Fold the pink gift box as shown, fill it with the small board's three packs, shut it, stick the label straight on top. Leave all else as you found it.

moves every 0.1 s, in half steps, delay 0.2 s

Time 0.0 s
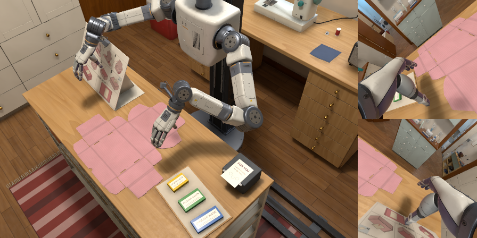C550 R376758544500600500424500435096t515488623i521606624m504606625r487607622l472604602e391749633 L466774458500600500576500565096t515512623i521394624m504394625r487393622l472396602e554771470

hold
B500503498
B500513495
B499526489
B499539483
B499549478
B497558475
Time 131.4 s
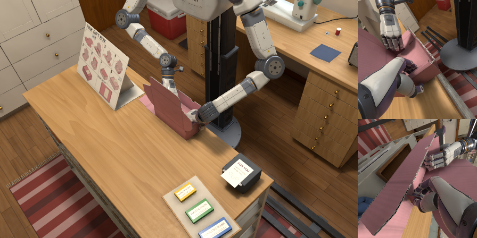C550 R461805527448580470558507419000t515542622i525555625m504554623r488552622l473553609e418737617 L500807493502600497563496423040t516471622i521416625m504418624r488408621l473411609e579737512

Lt501486496i500515498m500506499r500504500
Lt501484495i500516498m500507499r500504500
Lt501483495i500516498r500504500
Lt501483494i499516497r500504500
Lt502482494i499516497r500504500l500501500
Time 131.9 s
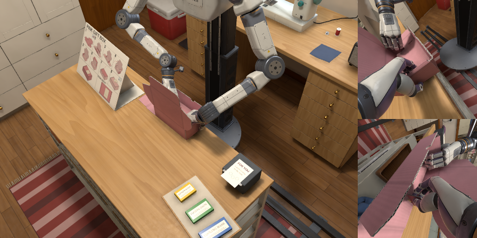C550 R461805527448580470558507419000t515542622i525554625m504553623r488552622l473553609e418737617 L501807492503600496564496423029t516468622i521422625m504424625r488414621l472411609e579737512

Lt502481493i499517497m500506498r500504500
Lt502480493r500504500
Lt502479492i500518496m500507498r500504500l500502500
hold
Lt502477491i499519496r500504500
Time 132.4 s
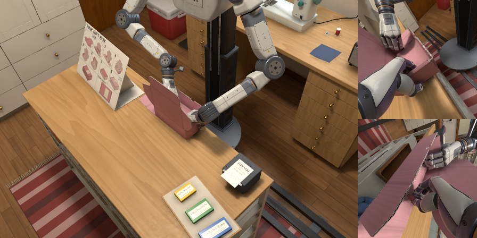C550 R461805527448580470558507419000t515542622i525554625m504553623r488552622l473553609e418737617 L501807492503600496563495423028t516467622i521423626m504425625r488421621l473412609e579737512

hold
Lr500504499l500501500
L498496498502500502500
hold
Li500518496m501507497l500501500
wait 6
L500496498507500507500
L500496498512500510500
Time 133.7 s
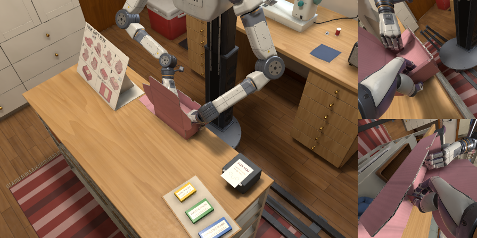C550 R461805527448580470558507419000t515542622i525554625m504553623r488552622l473553609e418737617 L501807492503600496563495423027t516467622i521424625m504426625r487422621l473416609e579737511

L500494498515500513500
L500492498515500515500
L500492498515500515500
L500492498515500513500
L500494498512500510500
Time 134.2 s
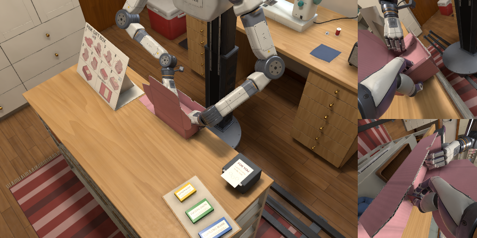C550 R461805527448580470558507419000t515542622i525554625m504553623r488551622l473553609e418737617 L501807492496600504563506423027t516466622i521424625m504425625r487422621l473416609e579737512

Lt502478491m500510496l500501500
Lt502474490i499519496m500511497r500503500
Lt502473489r500503500
Lr500503500l499501500
Lt502472488i500518496m500510498r500503500
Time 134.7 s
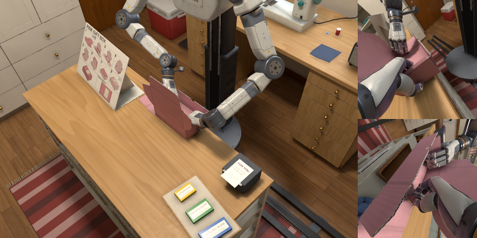C550 R461805527448580470558507419000t515541622i525554624m504553623r488551622l473553609e418737617 L501807492491599510563514423025t516467623i521427625m504427624r488426621l473417609e579737512

Lr500503500l500501500
L498500498497500496500
L496504501490500490500
L496508501485500485500
L496512501481500483500
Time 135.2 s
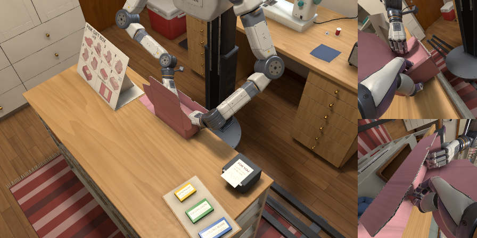C550 R461805527448580470558507419000t515541622i525554624m504553623r488551622l473553609e418737617 L501807492492599509563512423024t516467623i521428626m504429625r488429621l473418609e578737512

L498516500481500483500t502471487i499515496m500507498r500502500l500501500
L498516500483500485500r500503500
L500514498488500490500
L500516498492500491500
L502516498495500493500r500503500l500501500
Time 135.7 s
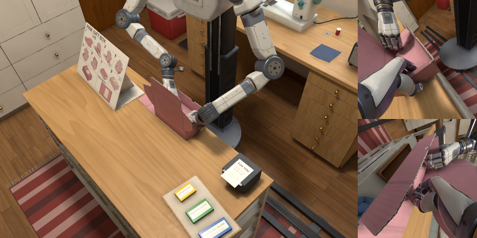C550 R461805527448580470558508419000t515542622i525554624m504553623r488552622l473553609e418737617 L500809492504600495563494423022t516468623i520430625m504431623r488432621l473419609e578737511

hold
hold
L503512495495498495500
L505510493492498491500
L507510493488500488500
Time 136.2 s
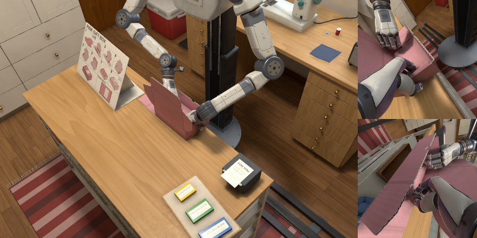C550 R461805527448580470558508419000t515542622i525554624m504554623r488552622l473553609e418737617 L500809492505600493563491423023t516468623i520430625m504430624r488432621l473420609e578737511

L506510491485500485500
L508510490483500485500
L508512488483498487500
L510514488488498490500
hold
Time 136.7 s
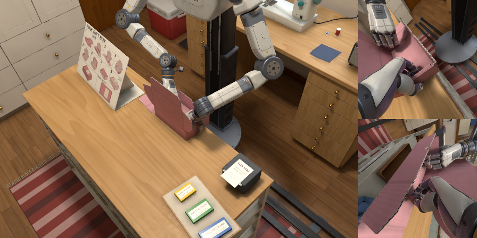C550 R461805527448580470558507419000t515542622i525554624m504554623r488552622l473553609e418737617 L500808492512598484562480424023t516468623i520430625m504430624r487432621l473420609e578737511

L510514486
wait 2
L511508486502500500500
L511504484509500506500
L513500483514500510500t502469485i501516497m500508498r500504499l500501500
L512498488514500511500
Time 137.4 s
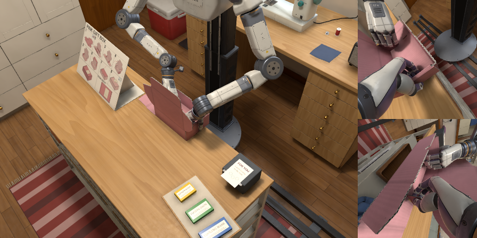C550 R461805527448580470558507419000t515542622i525554624m504554623r488552622l473553609e418737617 L501808492513598484562479424023t516467623i520429625m504430624r487431621l473420609e578737511

L510498490514498511500t502472487i500518496m501510497r501506498l500501500
L508498490514498510500
hold
L507502493502500502500t501475488i499520495m500512497l500501500
hold
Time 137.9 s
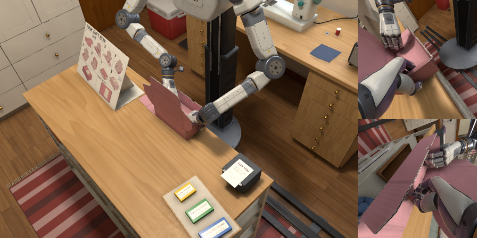C550 R461805527448580470558507419000t515542622i525554624m504554623r488552622l473553609e418737617 L501807491502600498563497423021t516463622i521427626m504428625r488429622l473421609e579736510

hold
hold
L503508495
L503512495
L503514495502498500500
L503512495502498502500
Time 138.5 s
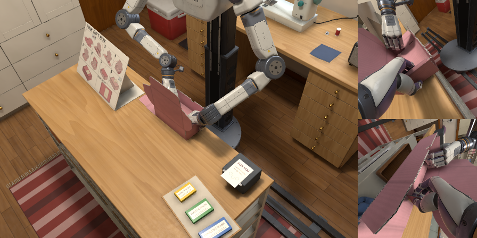C550 R461805527448580470558507419000t515542622i525554624m504554623r488552622l473553609e418737617 L502808491501600499563499422020t516463622i520427626m504428626r488429622l473421609e579736511

L503510495
L503510495500500500500
L503510495
hold
hold
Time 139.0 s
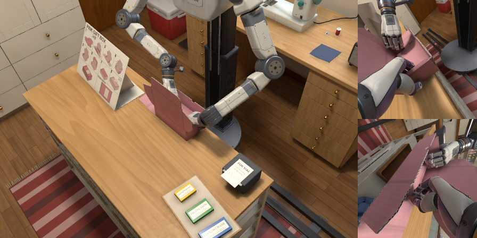C550 R461805527448580470558507419000t515542622i525554624m504554623r488552622l473553609e418737617 L502809491499600500563501422020t516463622i520427626m504428626r488430621l473421609e579737511

R496508503 L502506498495498493500t502476489m500512496l500501500
R494498501t503521491i496487495m500496499r501496498 L500504500490498488500
R496498499t501507497i498496498m500499499r500498499 L500502500490498490500
R498494500t499499500i500501500m500501500r500501500l500501500
R514474508t499497500i501503500m500503500r500503500l500504500 L504504499i500518495m501511496r500505499l500502500
R530450517t500500499i501501500m500500499r500500499l500502500
